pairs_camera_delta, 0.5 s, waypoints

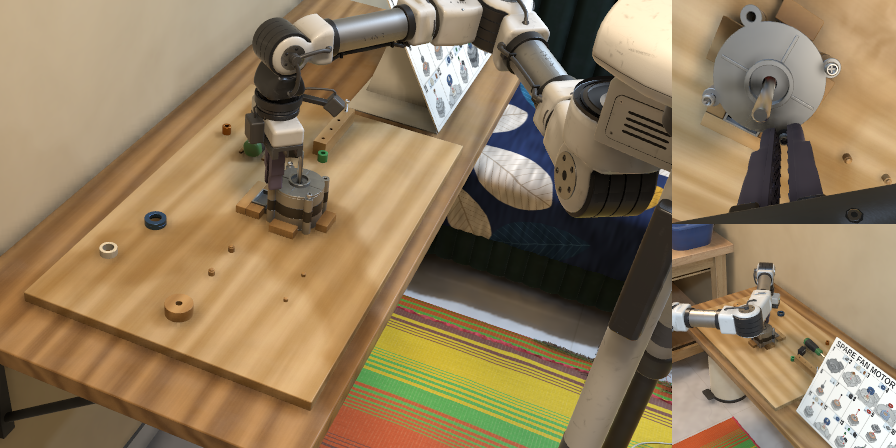R -96 -70 1403, -9 79 61, 35 60 -72, 8. Base. Camera 898, 9 -79 -60

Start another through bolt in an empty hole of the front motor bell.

position x=+0 y=-1 z=-1 rotation rx=-6.0 ry=+51.2 rz=+39.7 grip=-8 | base forward=+0 left=+0 turn_left=+0.0
